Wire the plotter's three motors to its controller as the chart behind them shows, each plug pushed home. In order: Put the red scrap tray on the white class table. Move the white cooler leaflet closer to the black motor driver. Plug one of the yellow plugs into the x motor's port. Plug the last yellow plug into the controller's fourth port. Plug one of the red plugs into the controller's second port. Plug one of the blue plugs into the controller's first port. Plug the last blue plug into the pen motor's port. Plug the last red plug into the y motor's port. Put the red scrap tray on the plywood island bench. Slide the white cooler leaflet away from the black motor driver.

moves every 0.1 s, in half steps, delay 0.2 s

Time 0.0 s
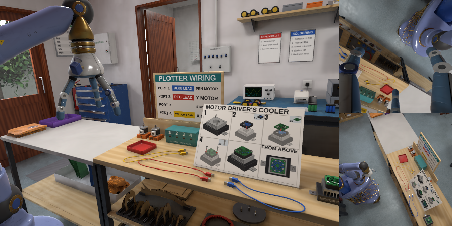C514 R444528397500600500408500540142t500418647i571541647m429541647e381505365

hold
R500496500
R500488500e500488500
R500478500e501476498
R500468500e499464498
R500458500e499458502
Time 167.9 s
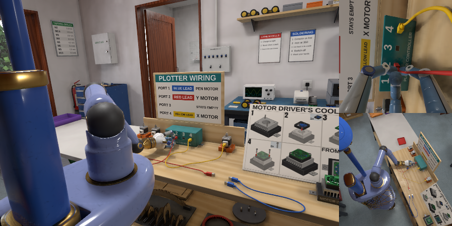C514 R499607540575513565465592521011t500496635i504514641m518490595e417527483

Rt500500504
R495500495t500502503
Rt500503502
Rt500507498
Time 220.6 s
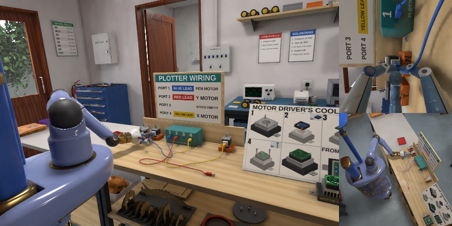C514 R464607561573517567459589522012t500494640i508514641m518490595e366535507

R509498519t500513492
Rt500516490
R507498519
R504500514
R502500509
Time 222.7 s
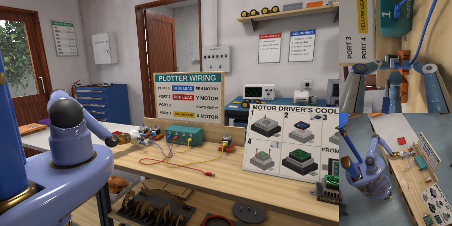C514 R462607560572517567459588522030t500476640i521513644m518490595e366535506

Rt500502500i499499501
hold
Rt500501500
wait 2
R495498503501508502500
R488498505503516505500
R478494510504528509500e481476486
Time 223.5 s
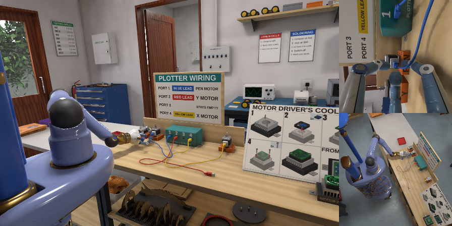C514 R462607560572517567459588522028t500478640i520512647m518490595e366535506

R473492513504540516500e482462484
R473488513505546520500e505446495
R476484512506550524500
R482480512507552527500
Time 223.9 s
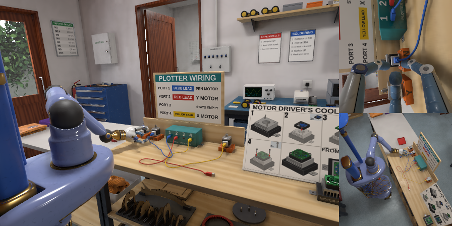C514 R458606561584522550458584534027t500478640i520511647m518490595e363530504

R487478509507552527500
R490478507505548526500
R490480506504542524500
R493486504503532519500
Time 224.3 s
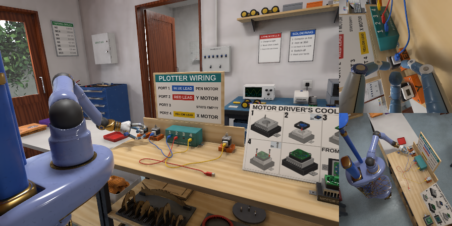C514 R454602563591536519459574554027t500478640i520511647m518490595e373516507

R495490503501522513500
R498494501500512506500
hold
hold
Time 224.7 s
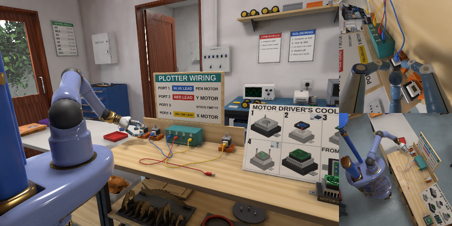C514 R452600563588547501463569563027t500478640i520511647m518490595e383511509

hold
R498492493
R498482485502500501500
R502474470505506504500
R514470452510512509500
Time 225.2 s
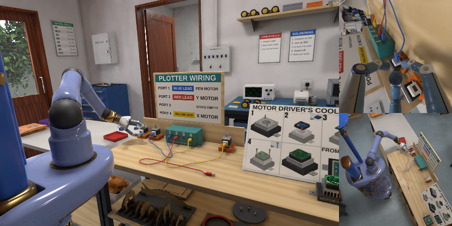C514 R452600563588547501463568563027t500478640i520511647m518490595e383510509

R536476433518518518500
R555486418526526524500
R565492410532532528500
R567494409531532530500
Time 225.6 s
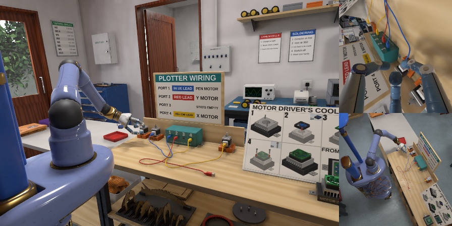C514 R455594553585553499463560571027t500478640i520511647m518490595e385499504

R570494408531532530500
R572494406534532528500
R572498408535532524500
R572500408538532521500
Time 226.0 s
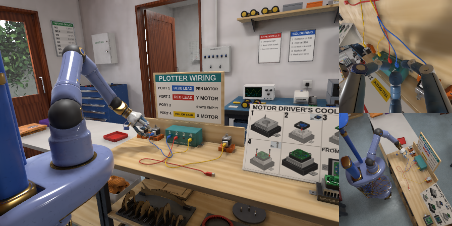C514 R468593534572570495472535590027t500478640i520511647m518490595e395485497

R572504408539534515500
R570508408542534512500
R570510408543534510500
R569506409543534508500
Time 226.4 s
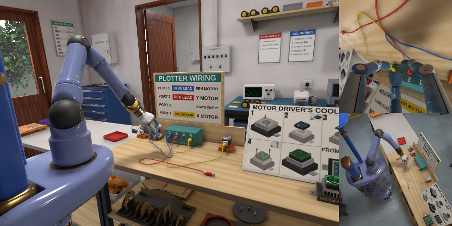C514 R483594515560580501492505600027t500478640i520511647m518490595e404478491

R571506410541534508500
R571506410538534505500
R569508409527534501500
R569510409517536499500
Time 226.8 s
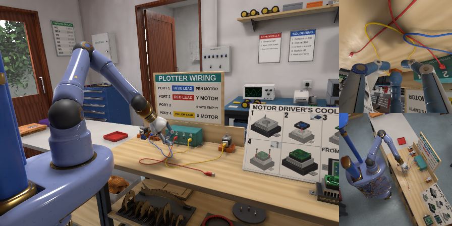C514 R498596496555582511519474595027t500478640i520511647m518490595e408485498

R568508413510536494500
R568508413506536493500
R568508413504538495500e567530498
R568510415504538495500
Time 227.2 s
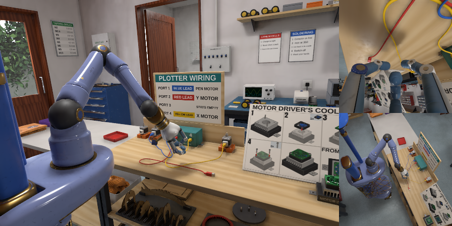C514 R515598475560580507544460580027t500478640i520511647m518490595e429490498

R558518429504532495500
R542524446502524494500
R523526469501514498500
R510522486
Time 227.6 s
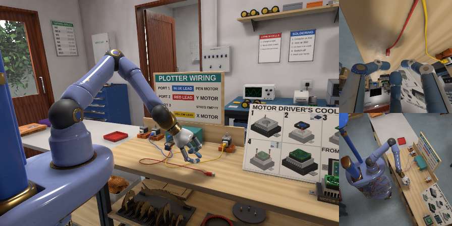C514 R527600460562578496560456567027t500478640i520511647m518490595e440495497

R503512497
hold
hold
hold
